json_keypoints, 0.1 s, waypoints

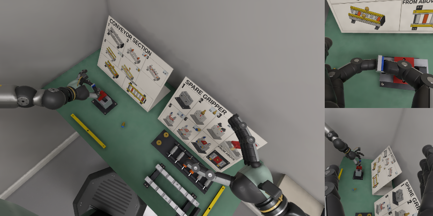R 415 -260 497, 43 90 -7, 87 -39 29, 126, tips 0 -75 145, 23 74 147, 0 74 147, -23 74 147. L 550 252 133, 72 -6 -69, -28 -94 -21, 5, tips 0 13 127, 23 -77 145, 0 -9 130, -23 -87 141. Base. Camera 283 -140 888, 38 6 -92, 40 -91 11
{"right": {"points": [363.9, -368.0, 505.1, 351.7, -231.2, 475.7, 479.2, -288.7, 517.8], "thumb": [0.0, -75.3, 145.1], "index": [23.0, 73.6, 146.7], "middle": [0.0, 73.6, 146.7], "ring": [-23.0, 73.6, 146.7]}, "left": {"points": [464.3, 259.2, 215.9, 547.0, 240.6, 130.0, 553.9, 263.9, 135.2], "thumb": [0.0, 13.4, 127.0], "index": [23.0, -77.2, 144.7], "middle": [0.0, -9.1, 130.5], "ring": [-23.0, -87.2, 141.2]}, "base": [0.0, 0.0, 0.000]}

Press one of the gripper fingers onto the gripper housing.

{"right": {"points": [363.8, -367.9, 505.0, 351.6, -231.1, 475.6, 479.1, -288.6, 517.8]}, "left": {"points": [462.8, 258.3, 206.3, 545.8, 242.1, 120.5, 551.4, 260.8, 124.7], "thumb": [0.0, 8.9, 125.0], "index": [23.0, -77.3, 144.6], "middle": [0.0, 1.9, 124.3], "ring": [-23.0, -87.1, 141.2]}}
